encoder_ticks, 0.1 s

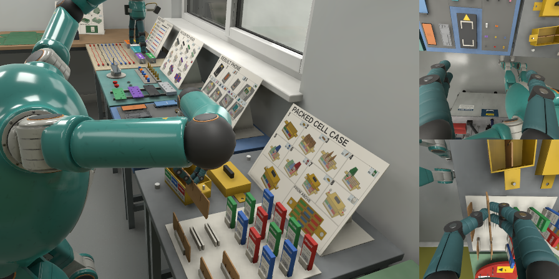R joints 109 66 -82 124 96 -81 78, 401 -137 137, 2 0 -100, 100 6 2, 0, tips 0 -7 144, 12 6 147, -12 6 146. L joints 141 98 -83 104 -58 115 -48, 370 356 405, 0 0 -100, 0 -100 0, 126, tips 0 75 145, 12 -74 147, -12 -74 147. Torso joints 433. Base. Camera 114 -907 696, 35 81 -46, 92 -38 5
3284,2793,1119,3457,3141,1129,2934,0,0,-7,144,12,6,147,-12,6,146,3647,3168,1107,3235,1384,3362,1507,126,0,75,145,12,-74,147,-12,-74,147,433,0,0,2048

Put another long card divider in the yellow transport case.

3311,2690,1124,3384,3146,1114,2952,0,0,20,127,12,-18,133,-12,-15,134,3647,3168,1107,3235,1384,3361,1506,126,0,75,145,12,-74,147,-12,-74,147,433,0,0,2048
